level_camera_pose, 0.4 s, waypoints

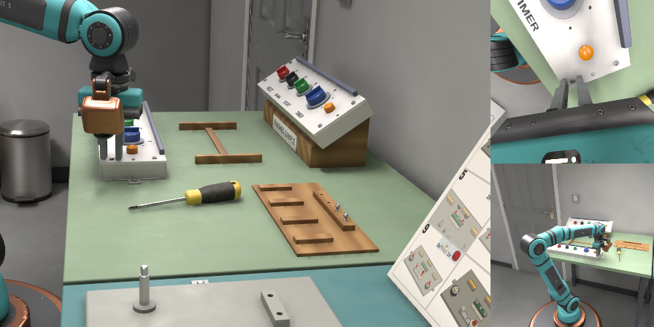R -234 396 1245, -1 100 0, 100 1 0, 17. Base. Camera 448, 1 31 95, 100 -4 0
R441599561499600500600501500017 B500500500

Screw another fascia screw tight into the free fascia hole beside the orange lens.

R441599561500600500558500581017
